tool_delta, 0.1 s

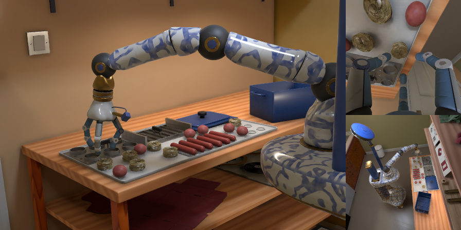R -240 424 1328, -13 99 5, -87 -9 -48, 62, tips 0 -39 147, 34 19 147, -34 19 147. Base. Camera 505, -1 25 97, 100 4 0

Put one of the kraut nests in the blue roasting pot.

R500499500500500500501t500500500i500500500m500500500 B499502501
